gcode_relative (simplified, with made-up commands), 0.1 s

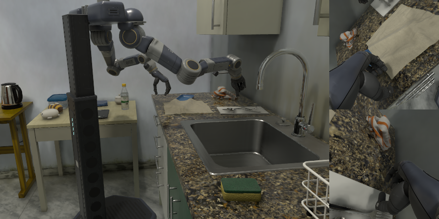R 677 -311 981, 18 -18 -97, 71 70 0, 15, tips 17 25 106, 17 67 107, 6 44 74, -10 41 66, -21 39 60. L 374 33 978, -6 5 -100, -80 60 8, 41, tips 15 -19 124, 21 -75 125, 4 -75 125, -12 -76 122, -27 -78 109. Base. Camera -464 -1365 1334, 51 82 -27, 85 -53 -1

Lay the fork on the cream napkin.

T1 G91 G1 X-4.5 Y-11.3 Z-7.8 A-1.3 B1.1 C0.2 S9.1
T1 M100 (index) 0.0 1.1 0.1
T1 M100 (middle) 0.2 0.0 -0.9
T2 G91 G1 X0.5 Y-1.2 Z-6.1 A0.0 B0.0 C0.0 S41.3
